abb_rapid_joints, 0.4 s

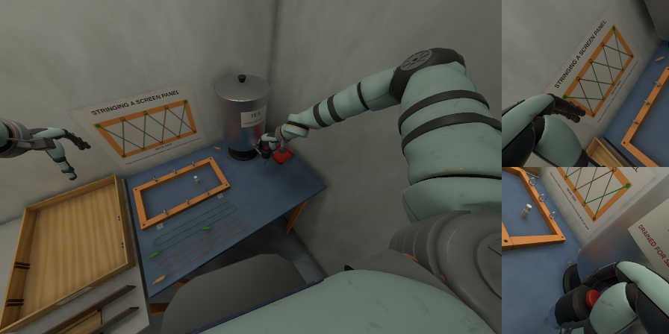R joints 97 59 -129 93 -111 7 -139, 537 -238 157, 0 0 -100, 84 54 1, 39, tips 14 13 105, 21 65 106, 5 64 106. L joints 58 84 -41 121 94 -89 80, 469 292 356, 0 0 -100, -100 0 0, 81, tips 13 10 103, 18 -89 104, 3 -90 105. Torso joints 326. Head -17 49. Camera 93 -22 670, 59 -20 -78, -30 -95 2
T_ROB_R: MoveAbsJ [97.4,59.2,-128.8,93.2,-111.4,6.9,-138.9], vmax, fine, tool0;
T_ROB_R: g_MoveTo 38.9;
T_ROB_R: Set_thumb [13.7,12.7,104.6];
T_ROB_R: Set_index [20.6,64.6,105.5];
T_ROB_R: Set_middle [4.7,63.7,105.9];
T_ROB_L: MoveAbsJ [58.0,83.5,-41.3,121.3,94.4,-88.7,80.5], vmax, fine, tool0;
T_ROB_L: g_MoveTo 80.6;
T_ROB_L: Set_thumb [12.7,10.3,103.3];
T_ROB_L: Set_index [17.8,-89.0,104.3];
T_ROB_L: Set_middle [3.5,-89.5,105.2];
Set_torso [326.1];
Set_head [-17.4,48.9];

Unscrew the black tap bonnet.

T_ROB_R: MoveAbsJ [84.2,63.6,-106.8,99.7,-144.3,38.2,-116.0], vmax, fine, tool0;
T_ROB_R: g_MoveTo 50.2;
T_ROB_R: Set_thumb [13.6,8.5,104.6];
T_ROB_R: Set_index [20.2,70.7,105.5];
T_ROB_R: Set_middle [4.6,71.6,105.4];
T_ROB_L: MoveAbsJ [57.9,83.5,-41.2,121.2,94.3,-88.6,80.3], vmax, fine, tool0;
